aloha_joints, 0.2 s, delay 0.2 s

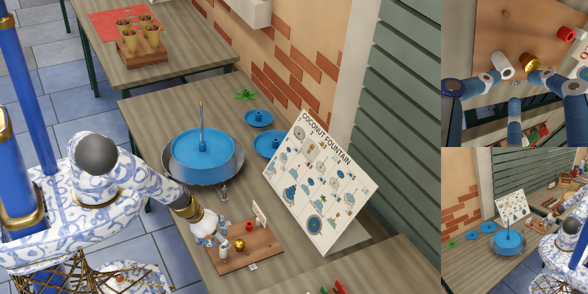R joints 97 49 50 138 39 -21 -89, 368 -265 827, 48 -13 -87, 84 -22 50, 39, tips 0 -27 147, 23 14 146, -24 14 147. Torso joints 540. Base. Camera -18 -1133 2046, 30 69 -66, 91 -41 0
[1.686, 0.847, 0.871, 2.415, 0.675, -0.360, -1.561, 0.27, 0.000, -0.027, 0.147, 0.023, 0.014, 0.146, -0.024, 0.014, 0.147, 0.540, 0.000, 0.000, 0.000]

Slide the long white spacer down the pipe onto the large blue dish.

[1.676, 1.018, 0.828, 2.388, 0.550, -0.478, -1.540, 0.27, 0.000, -0.027, 0.147, 0.023, 0.013, 0.146, -0.024, 0.014, 0.146, 0.540, 0.000, 0.000, 0.000]
